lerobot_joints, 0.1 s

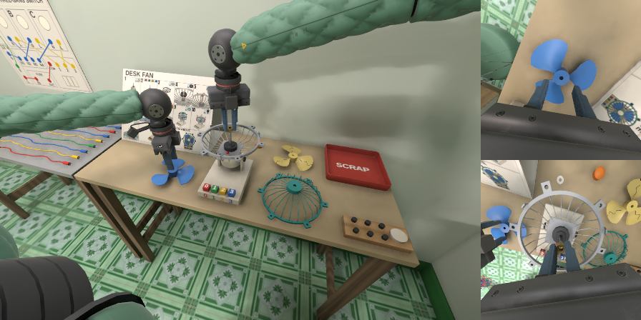R joints 121 2 -109 98 -61 71 51, 617 254 196, 0 0 -100, 57 -82 0, 16. L joints 119 83 -123 132 90 -85 -19, 534 442 62, 0 0 -100, 91 41 0, 46. Torso joints 522. Camera 139 37 510, 71 27 -65, 36 -93 0
{"right_j1.pos": 120.5, "right_j2.pos": 1.9, "right_j3.pos": -108.6, "right_j4.pos": 98.1, "right_j5.pos": -60.8, "right_j6.pos": 70.6, "right_j7.pos": 51.3, "right_grip.pos": 14, "left_j1.pos": 119.3, "left_j2.pos": 83.4, "left_j3.pos": -122.8, "left_j4.pos": 131.5, "left_j5.pos": 89.6, "left_j6.pos": -85.0, "left_j7.pos": -18.5, "left_grip.pos": 42, "t1.pos": 522.0}

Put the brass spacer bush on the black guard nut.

{"right_j1.pos": 120.3, "right_j2.pos": 1.8, "right_j3.pos": -108.8, "right_j4.pos": 98.1, "right_j5.pos": -61.0, "right_j6.pos": 70.4, "right_j7.pos": 51.5, "right_grip.pos": 0, "left_j1.pos": 119.3, "left_j2.pos": 83.4, "left_j3.pos": -122.8, "left_j4.pos": 131.5, "left_j5.pos": 89.6, "left_j6.pos": -85.0, "left_j7.pos": -18.5, "left_grip.pos": 42, "t1.pos": 522.0}
